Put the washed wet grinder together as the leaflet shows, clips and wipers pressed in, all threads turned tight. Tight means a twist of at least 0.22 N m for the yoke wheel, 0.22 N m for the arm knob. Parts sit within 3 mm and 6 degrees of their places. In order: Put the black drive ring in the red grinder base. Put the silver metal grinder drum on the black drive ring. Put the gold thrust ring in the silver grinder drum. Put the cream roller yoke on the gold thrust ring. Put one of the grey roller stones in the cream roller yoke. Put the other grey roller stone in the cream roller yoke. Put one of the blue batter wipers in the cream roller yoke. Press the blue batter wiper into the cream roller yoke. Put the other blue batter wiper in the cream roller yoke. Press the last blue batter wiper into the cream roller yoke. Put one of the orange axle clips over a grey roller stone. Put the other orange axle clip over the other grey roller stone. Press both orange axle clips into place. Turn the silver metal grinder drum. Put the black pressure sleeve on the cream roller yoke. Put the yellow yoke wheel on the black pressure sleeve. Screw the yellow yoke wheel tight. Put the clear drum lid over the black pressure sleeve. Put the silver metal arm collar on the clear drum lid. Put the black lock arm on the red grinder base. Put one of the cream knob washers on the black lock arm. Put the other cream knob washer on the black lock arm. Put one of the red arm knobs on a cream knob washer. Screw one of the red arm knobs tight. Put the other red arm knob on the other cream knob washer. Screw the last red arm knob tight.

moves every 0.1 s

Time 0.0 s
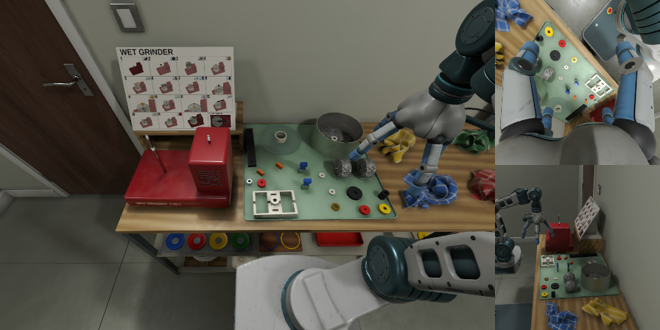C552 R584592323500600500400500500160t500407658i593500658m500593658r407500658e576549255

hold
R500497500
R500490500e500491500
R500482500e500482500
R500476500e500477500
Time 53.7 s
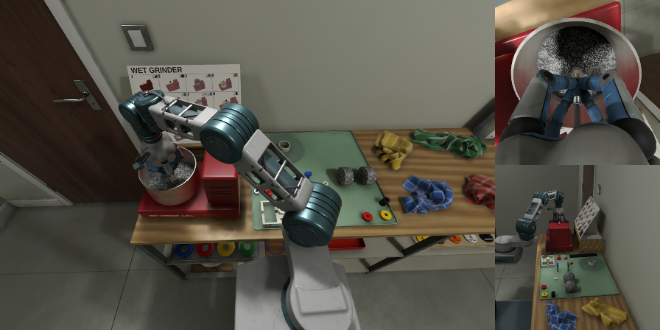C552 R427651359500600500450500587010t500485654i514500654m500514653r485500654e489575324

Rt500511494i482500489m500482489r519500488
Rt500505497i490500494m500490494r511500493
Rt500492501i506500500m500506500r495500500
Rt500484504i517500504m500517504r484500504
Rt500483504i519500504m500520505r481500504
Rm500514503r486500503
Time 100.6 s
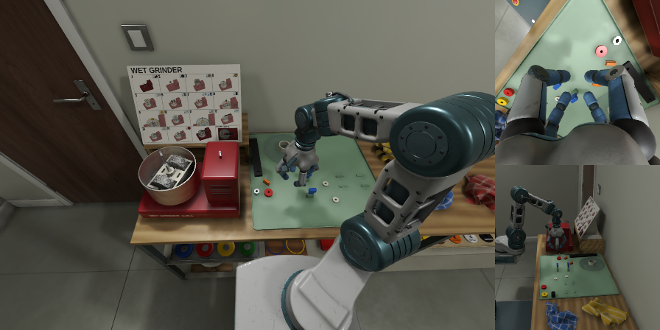C552 R543654352500600500502500600042t500469658i530500657m500530657r469500657e564549296

R543529502501548500500
R537525502501540500500
R531520501500531500500
R523515500500520500500
R514510500501511500500
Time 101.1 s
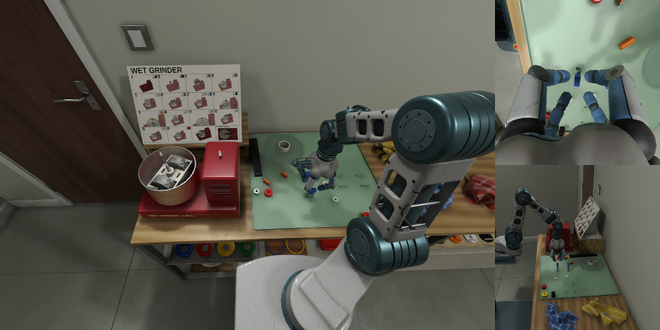C552 R561666352500600499562501578042t500469658i530500657m500530657r469500657e568551301

R507505500
R503501500500501499500
R501500500
R500500500500500500500
hold
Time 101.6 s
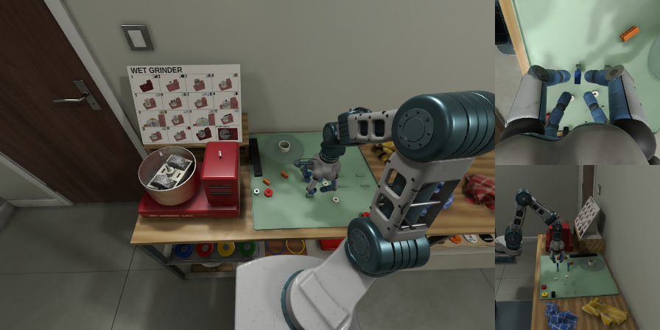C552 R563668352500600500566500575042t500469658i530500657m500530657r469500657e569551302

hold
hold
hold
hold
R500508501500503500500
R499515502500505500500
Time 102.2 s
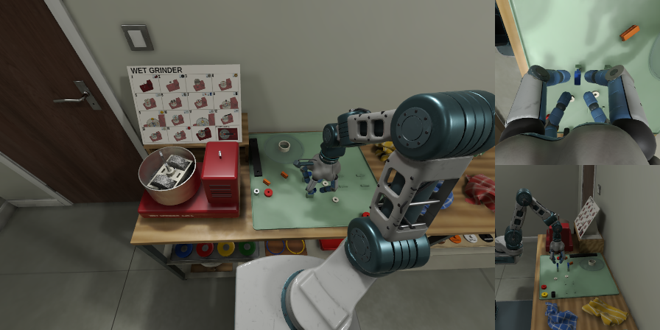C552 R563670353500600500568500574042t500469658i530500657m500530657r469500657e569552303

R499519502500504500500
R499517501
R500514500
R500511500t500506500i494500500m500495500r505500500
R500507500t500513500i488500500m500489500r511500500
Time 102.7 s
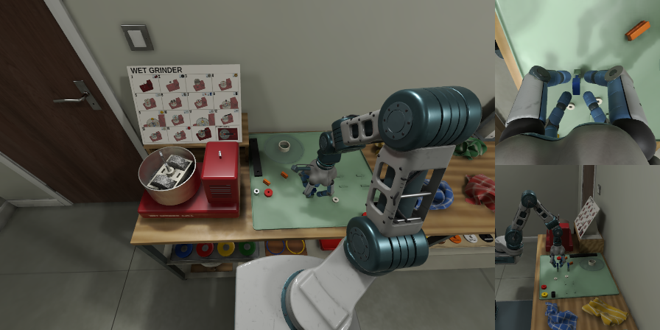C552 R563678353500600500569500572036t500473658i528500657m500528657r472500657e568554310

Rt500513500i488500500m500488500r511500500
Rt500506500i493500500m500490500r511500500
R500500500t500502499i499500499m500499500r501500500
Rt500506497i493500496m500494497r505500497
Rt500510495i487500493m500488493r511500493
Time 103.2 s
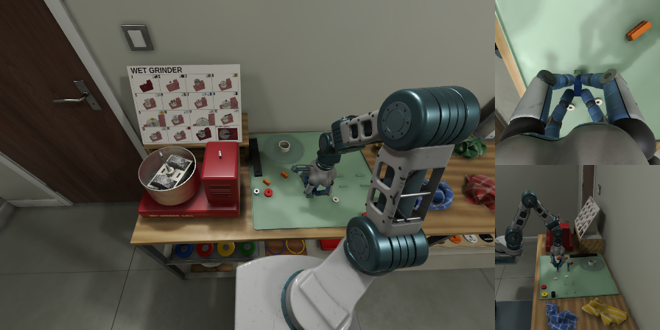C552 R563678353500600500569500572021t500481658i521500657m500521658r479500658e568554310

Rt500511494i483500492m500484491r515500492
Rm500485492
Rm500486493
Rt500510496i485500493r513500494
hold
hold
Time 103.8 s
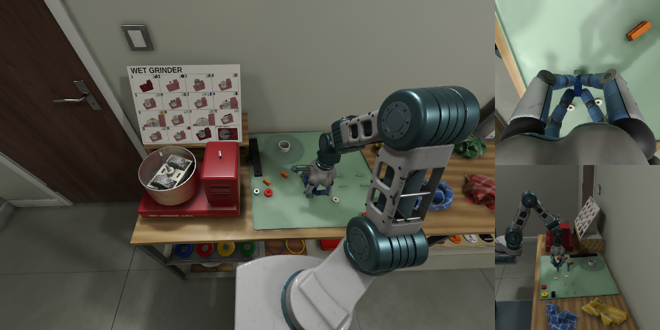C552 R563678353500600500569500572019t500482657i520500657m500520657r480500657e568555310

R500492500
R499483500
R497473500500499500500
R494468500500498500500
R487467501500495500500
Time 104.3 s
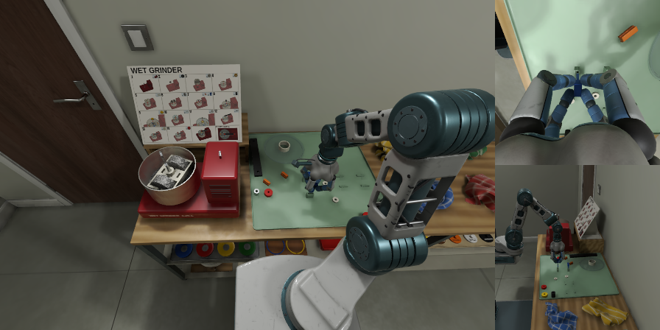C552 R562668353500600500568500573019t500482657i520500657m500520657r480500657e568551302

R479468501500493500500
R467468502499489500500
R457467503499486500500
R450465503499483500500
R448464503500482500500
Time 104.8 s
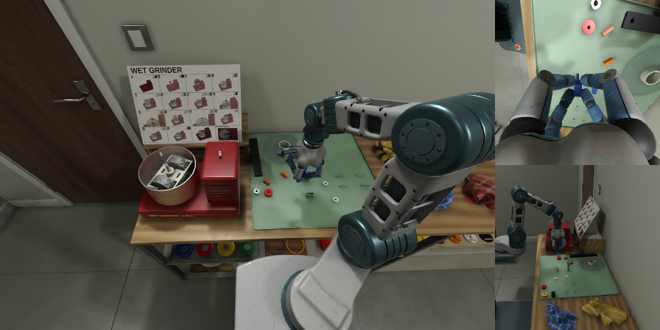C552 R544650354500600500551500586019t500482657i520500657m500520657r480500657e564548295

R447464503500482500500
R446464503499482500500
R446463503499483500500
R446463503500483500500
R447464503500484500500
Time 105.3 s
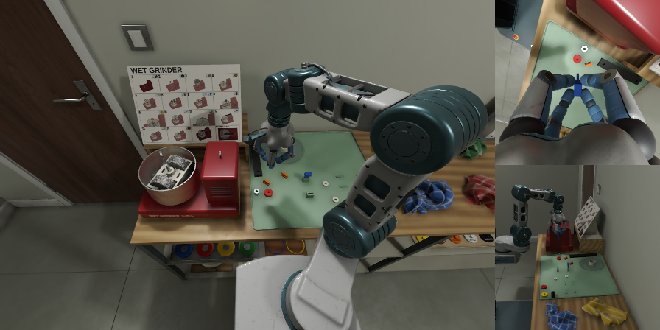C552 R516631356500600500522500597019t500482657i520500657m500520657r480500657e556548297

R446464503499485500500m501486493
R446464504499486500500m501486493
R446465504500487500500m501486493e468505520
R446469503500488500500m501486493
R446473503500488500500m502486493
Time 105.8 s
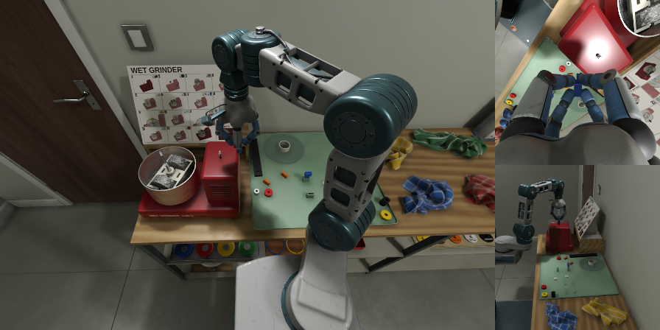C552 R489612357500600500498500600019t500482657i520500657m500520657r480500657e540550307

R445481504500489500500m502486493
R443488504500489500500m502486493
R440494504500489500500m502486493e446509515
R436498504500489500500m502486493e441509512
R433500504501489500500m502486493e439514512
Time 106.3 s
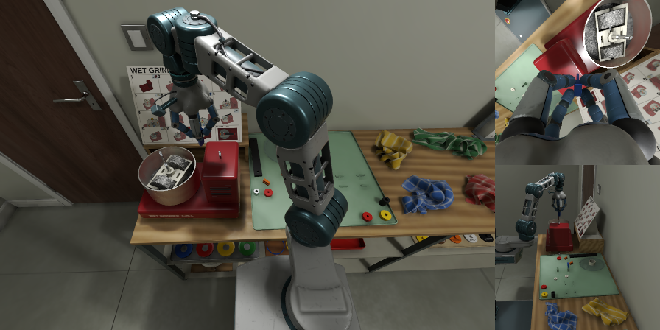C552 R459606359500600499478501598019t500482657i520500657m500520657r480500657e514554315

R435500504501490501500m502486493e439521514
R441501505501491501500m502486493e441525513
R447503504500493500500m502486493e444527511
R456508503501495500500m502486493e454524508
R466514503501496500500m502486493
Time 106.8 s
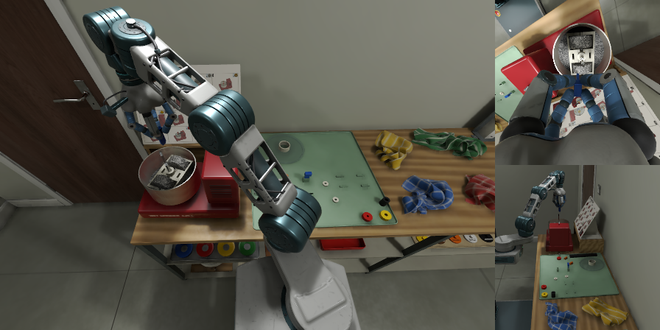C552 R430606360500600499464501593019t500482657i520500657m500520657r480500657e485566321

R476523503501497501500m502486493
R480532503500497501500m502486493
R485544502m502486493
R489552501m502486493
R494550501501499500500m502486493e505502500
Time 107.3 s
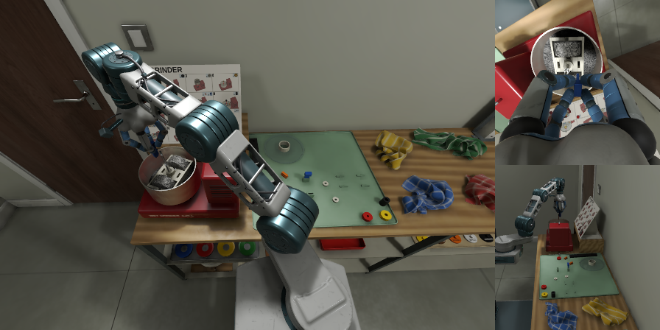C552 R420625361500600499460501592019t500482657i520500657m500520657r480500657e479572322

R498542501m502486493e505499500
R499530500m502486493e504500501
R501520500m502486493e504500501
R501510500m502486493
R500504500m503486493
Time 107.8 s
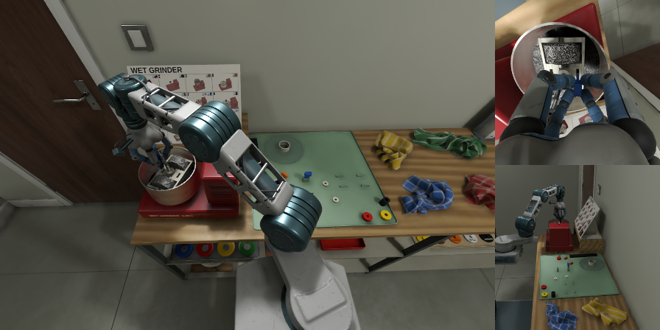C552 R419640362500600500459500591019t500482657i520500657m500520657r480500657e480572322

R500501500m503486493
Rm503486493
Rm503486493
Rm503486493
Rm503486493r512499494
Rm503486493
Rm503486493
Rm503486493
Ri484499492m503486493
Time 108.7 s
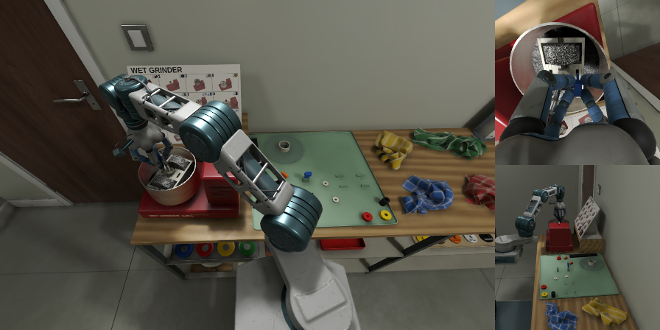C552 R419640362500600500459500591019t500482657i520500657m500520657r480500657e480572323

R500502499500499500500m503486492
R499505498500496500500m503486492
R499509498500495500500m503486493
R500511499m503486493
R501514500m503486493
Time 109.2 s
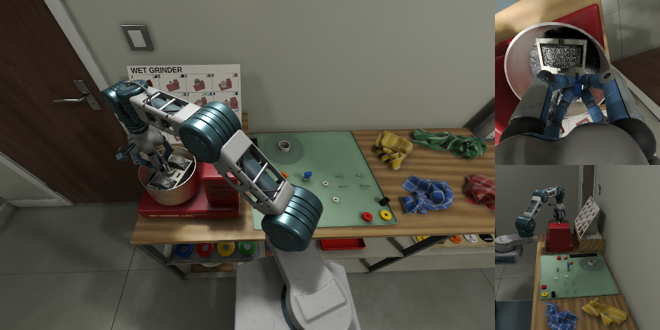C552 R419644361500600500455500589019t500482657i520500657m500520656r480500657e480573323

R501516500t501510495m503486493
R500516500t501510495m503486493
R500512501t501510495m503486493
R501508502t500505498i492500497m502493497r506500498
Rt500500501i500500501m500499500r499500500
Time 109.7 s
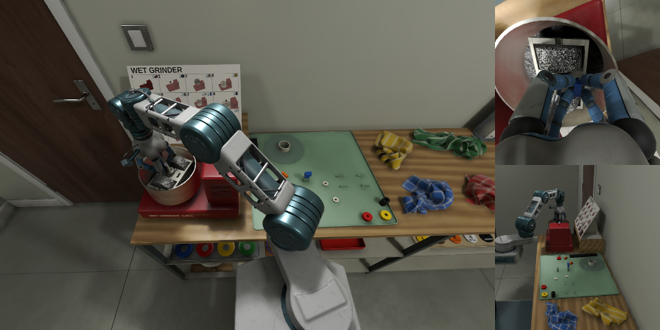C552 R419650361500600500455500589020t500482657i521500657m500520657r480500657e479574323

Rt500498500i502500500m500502500r498500500
Rt500496499i504500499m500504499r496500499
Rt500493499i505500499m500505499r495500500
Rt500492500i505500500m500506500r494500501
Rt500493500i502500500m500503500r493500501
